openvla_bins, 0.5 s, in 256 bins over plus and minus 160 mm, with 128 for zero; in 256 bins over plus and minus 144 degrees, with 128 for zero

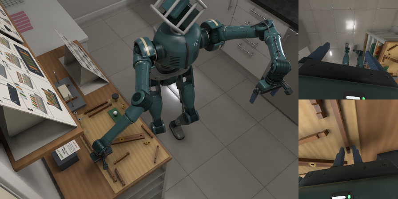R -262 325 1448, -11 46 88, -82 46 -34, 24. L 547 -12 1263, -1 59 81, -93 30 -22, 110. Base. Camera 1403, 1 -59 -81

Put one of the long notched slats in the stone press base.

128 128 129 128 128 128 1 128 128 128 128 128 128 255 128 128 128
